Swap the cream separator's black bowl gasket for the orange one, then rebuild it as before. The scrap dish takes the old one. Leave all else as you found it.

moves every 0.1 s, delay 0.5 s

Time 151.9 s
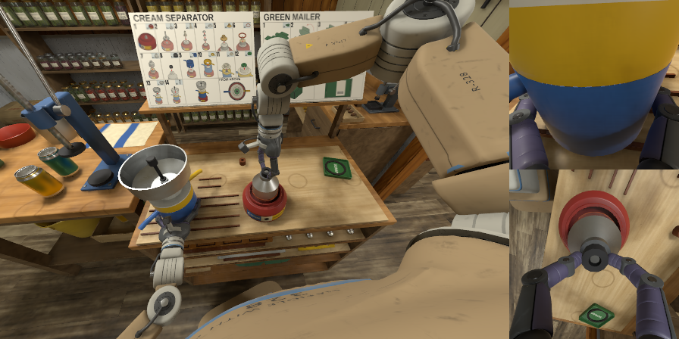C547 R512600343501600500463500593027t500479646i500523646e560512328 L432637332474518595596500526126t500573646i500428646e428609217 E476547

R500499498500487500500t500497500i500503500
R500499498500470500500t500496500i500505500
R501499499500453500500t500494500i500505500
R501498499500444500500i500503500e496491496
R500498498500441500500t500498500i500501500
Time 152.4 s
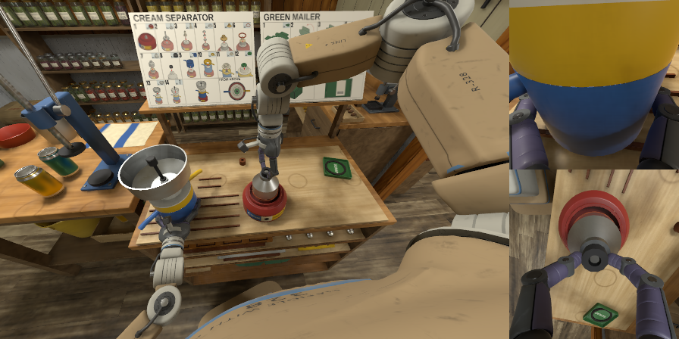C547 R512600343500600500461500592028t500478646i500523647e560512328 L432637332474518595596500526126t500573646i500428646e428609217 E476547

R500498498500442500500
R500499499500443500500e494492496
R500499499500442500500e495496498
R500498498500441500500
R501499498500441500500e499502501
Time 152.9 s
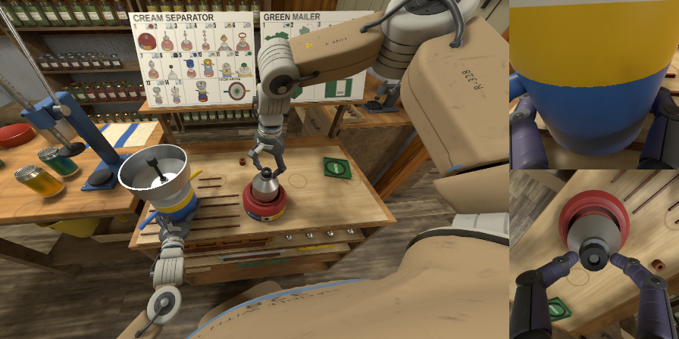C547 R512600343500600500410500543041t500471646i500528647e560508327 L432637332474518595596500526126t500573646i500428646e428609217 E476547

R500499499500442500500
R500499499500441500500e497501500
R500498499501442500500e498501500
R500498498501442500500
R500498498500441500500e499502501
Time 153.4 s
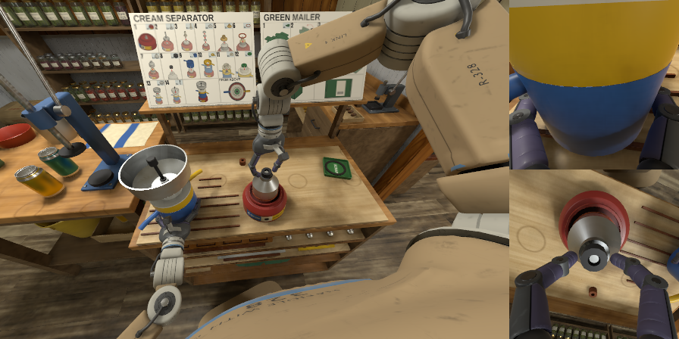C547 R512600343500600500418500443041t500471646i500528647e559506326 L432638332474518595596500526126t500573646i500428646e429609217 E476547

R500498499500441499500
R500499499500441500500e498502501
R500499499500440500500
R500499498500442500500e500502501
R500498498501441500500
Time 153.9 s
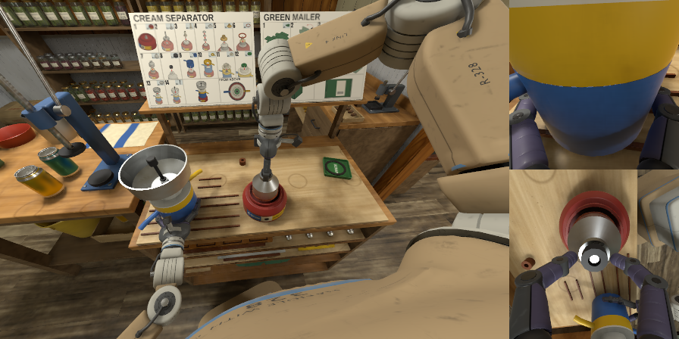C547 R512600343500600500510500401041t500471646i500528647e559506326 L432637332474518595596500526126t500573646i500428646e429609217 E476547

R501498499500441500500e500503501
R501498499500441500500
R500499499500441500500e499503501
R500499499500442500500
R500499498500445500500e498502501
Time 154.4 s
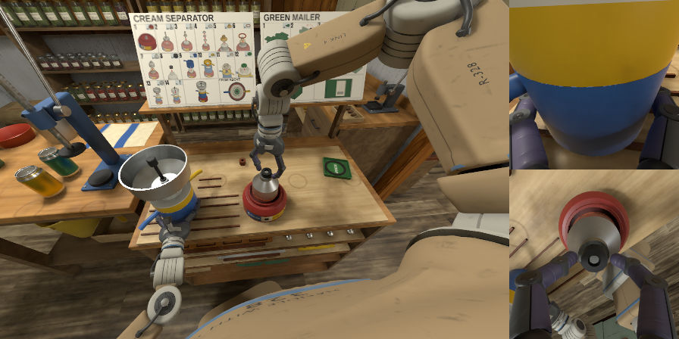C547 R512600343500600500592500460041t500471646i500528647e559506325 L432638332474518595596500526126t500573646i500428646e429609217 E476547

R500498498500465500500
R500498499500487500500
R500499499
hold
hold
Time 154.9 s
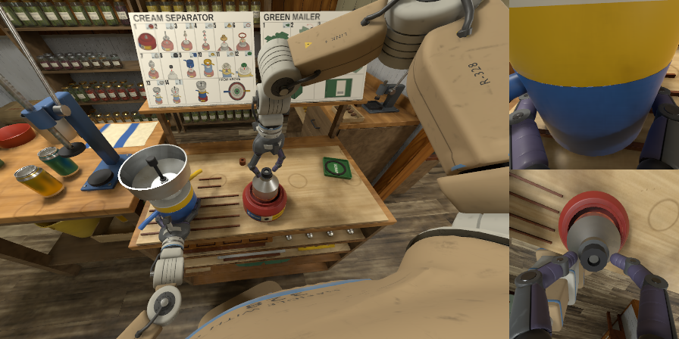C547 R512600343500600500579500561041t500471646i500528647e559506325 L432637332474518595596500526126t500573646i500428646e428609217 E476547

hold
Rt500506500i500495500
R500498499500502500500
R500498499500507500500t500506500i500495500
R500499498501513500500t500506500i500495500
R501499499501529500500t500501499i500495500
R501499499500545500500t500512496i500484495
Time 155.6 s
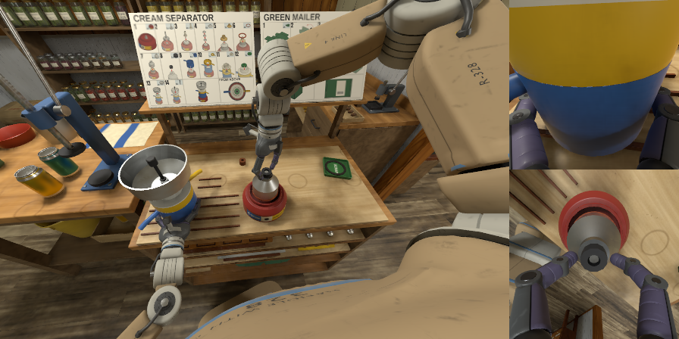C547 R512600343500600500565500576040t500471646i500528647e559506326 L432637332474518595596500526126t500573646i500428646e429609217 E476547

R501499499500552500500t500523490i500469486
R500499499500555500500t500532484i500459476
R500499499500555500500i500460477
R500498498500555500500i500459477
R500498498501555500500e499500500
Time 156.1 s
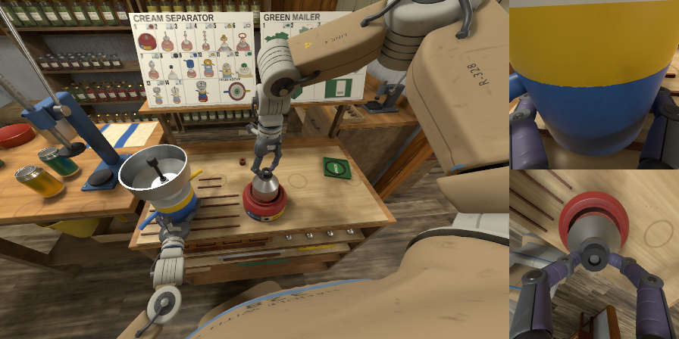C547 R512600343500600500585500552030t500476647i500523647e560508327 L432637332474518595596500526126t500573646i500428646e429609217 E476547

R500498498501556500500
R500498498500556500500e499500500
R501498499500555501500e499501500
R500498499500555500500
R500498499500553500500e498500500
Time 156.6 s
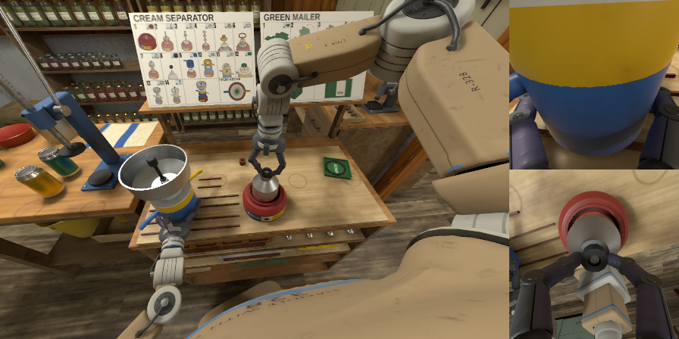C547 R512600343500600500591500457026t500479645i500522646e561512328 L432637332474518595596500526126t500573646i500428646e429609217 E476547

R500498498500546500500
R500498498501538500500
R500498498501532500500e498498499
R501498499500531500500
R501498499500531500500e498498499
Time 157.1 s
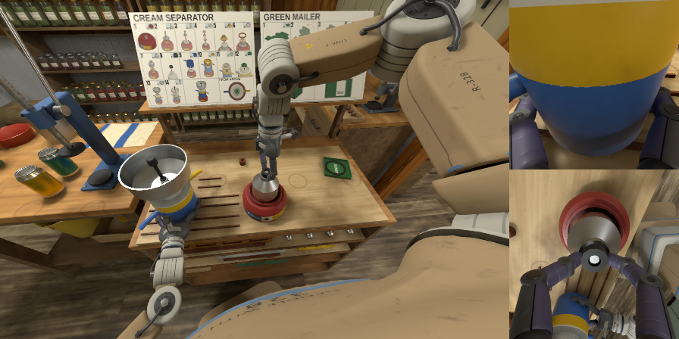C547 R512600343500600500514500401026t500479645i500522646e561512328 L432637332474518595596500526126t500573646i500428646e428609217 E476547

R500498499500531500500
R500498498501531500500
R500498498501531500500e498498499
R500498499500531500500
R500498499500531500500
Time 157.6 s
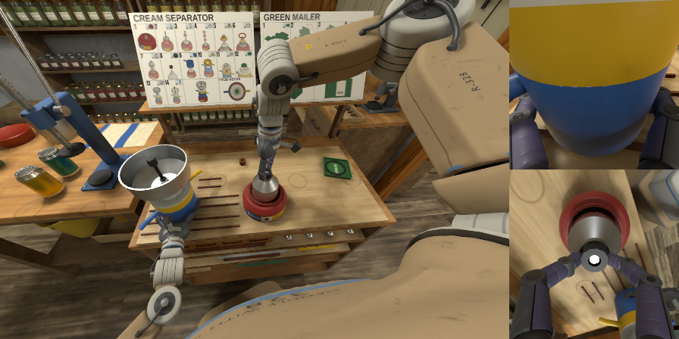C547 R512601343500600500445500416026t500479645i500522646e561512328 L432637332474518595596500526126t500573646i500428646e429609217 E476547

R500498499500531500500
R500498498500530500500e498500500
R500498498500524500500e497495498
R500498499500516500500
R500498498500496500500
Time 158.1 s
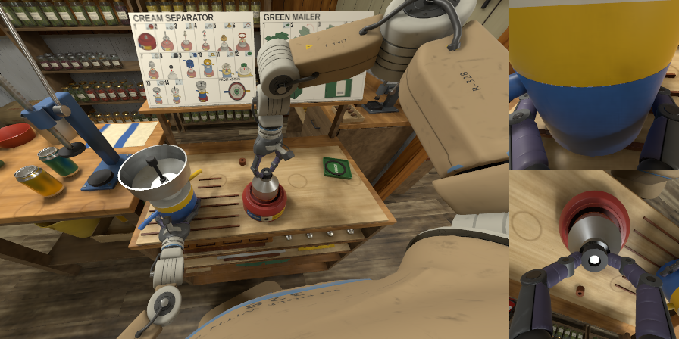C547 R512601343500600500412500453026t500479645i500522646e561512328 L432637332474518595596500526126t500573646i500428646e429609217 E476547

hold
hold
hold
hold
R500499499500504500500
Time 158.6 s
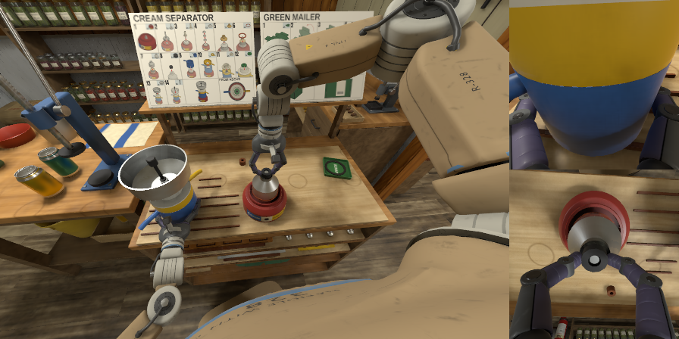C547 R512601343500600500400500490026t500479645i500522646e561512328 L432638332474518595596500526126t500573646i500428646e429609217 E476547

R500500499500508500500
R500501498500512500500
R500501498500514500500
R500501498500510500500
hold
R500501499500502499500
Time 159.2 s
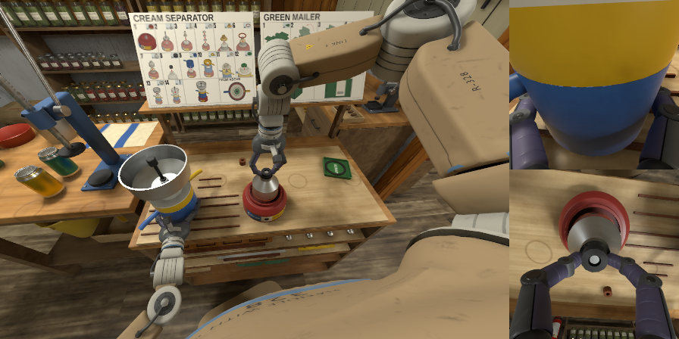C547 R512601343500600500401500486026t500479645i500522646e561512328 L432638332474518595596500526126t500573646i500428646e429609217 E476547

hold
hold
R500499498500498500500t500523491i500467484
R500498498500494500500t500508498i500488497
R500497499t500499500i500501500
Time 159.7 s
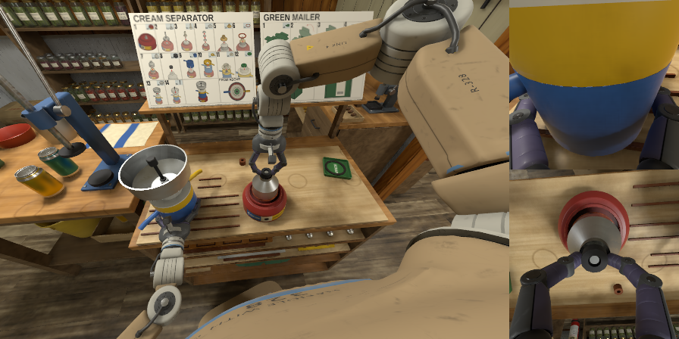C547 R512601343499600500400499500026t500479645i500522646e561513329 L432638332474518595596500526126t500573646i500428646e428609217 E476547

R500494498t500497500i500503500 L500497499
R500484498t500496500i500504500 L500492499
R503476500t500489500i500510500e501481492 L500486498
R517479510t500491500i500509500e510479491 L501478498
R533486521i500506500 L504472499501501500500
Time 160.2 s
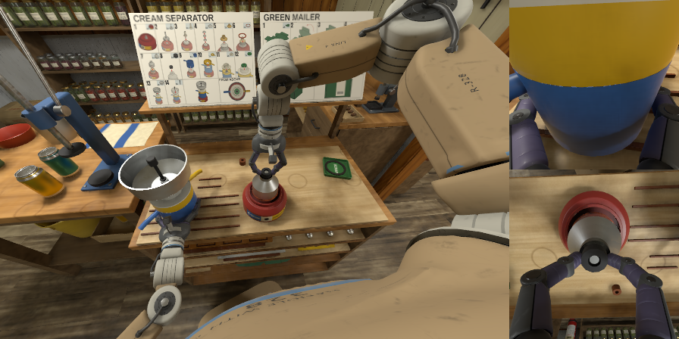C547 R512601343500600500400500494029t500477646i500523647e561512328 L432637332474518595596500526126t500573646i500428646e429609217 E476547

R544496529t500499500 L513468501501504500500
R549503534 L523466502501508500500
R550507534 L529466502500509500500
R550507533 L530467502500509500500e495497508
R549506532 L531469502501510500500
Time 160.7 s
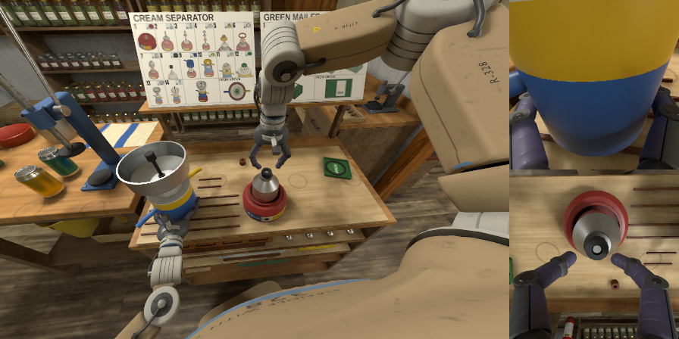C547 R516593346500600500400500495048t500467646i500532647e566505326 L432632332474519595596500526126t500573646i500428646e427609216 E476547

R549506533 L532470502501512500500
R547507532 L533472502501512500500
R544506530 L534473502501513500500
R535504524 L535473502501513500500
R523502515e494514506 L534474502501512500500e497494518
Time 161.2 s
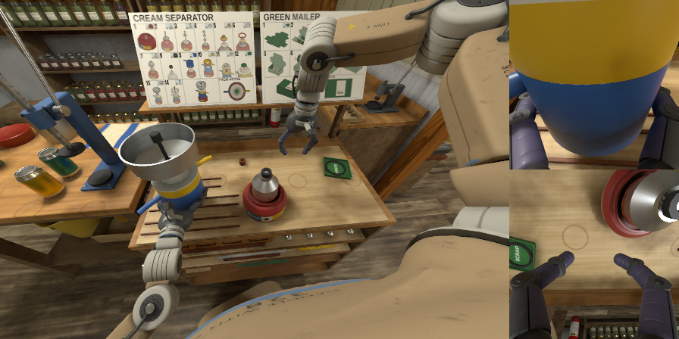C547 R542595364499600499400499495050t500467646i500533647e579509326 L445615333488519597599500512126t500573646i500428646e424608218 E476547

R511500506 L534474502501512500500
R503499501501500499500 L535474503500512500500
L536474502500513499500
L536475502501514499500
L537478503501514500500
